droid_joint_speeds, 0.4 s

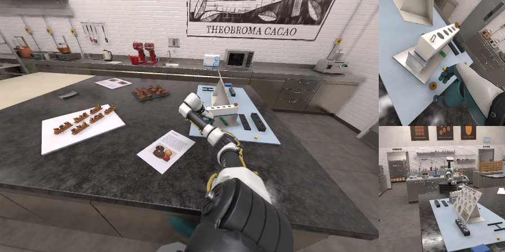R joints 23 61 71 19 -110 98, 315 -726 83, 0 0 -100, -58 -82 0, 41, tips 15 19 125, 23 75 125, 6 75 125, -10 41 66, -21 39 59. Torso joints 346. Base. Head -58 34. Camera 55 -82 563, 41 -70 -58, -85 -53 3

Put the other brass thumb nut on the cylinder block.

[-0.06, -0.02, -0.10, 0.00, 0.15, 0.00, 0.57, 0.000, 0.000, 0.000, 0.000, 0.000, 0.000, 0.000, 0.000, 0.000, 0.000, 0.000, 0.000, 0.000, 0.000, 0.000, 0.000, -0.001, 0.000, 0.000, 0.00, 0.00]
